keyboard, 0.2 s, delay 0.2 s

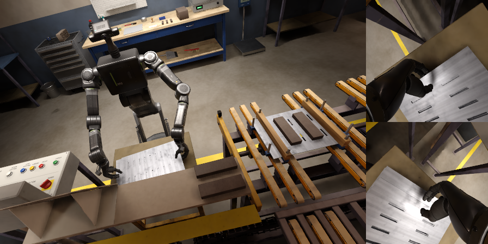R -623 1014 600, 58 80 15, -78 60 -20, 23, tips 15 27 124, 23 61 124, 6 67 125, -10 40 66, -21 39 60. L -225 1040 700, -62 77 -16, -74 -64 -19, 16, tips 15 -33 124, 24 -68 125, 6 -60 126, -10 -40 66, -21 -39 60. Base. Camera 1065, -13 70 70, 98 18 0

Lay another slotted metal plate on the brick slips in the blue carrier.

R> a11 f8 s2 z3 L> r1 x6 thumb 0 -3 0
